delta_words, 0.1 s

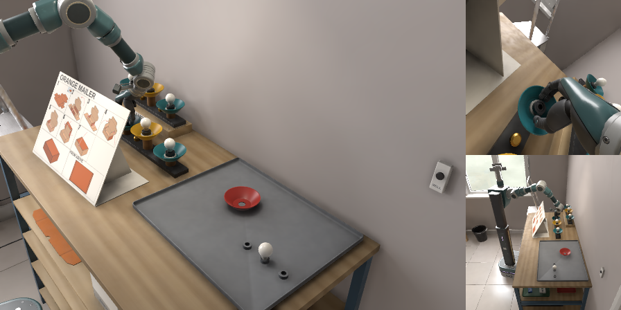R -369 710 1409, -1 100 0, -76 0 65, 39, tips 15 20 124, 24 73 125, 6 74 125, -10 40 66, -21 39 59. Base. Camera 787, 2 52 86, 100 -3 0

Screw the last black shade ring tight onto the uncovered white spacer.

R left 1 ccw 28 open 1t500501500i500500500m500500500r500500500l501500500 B500500500
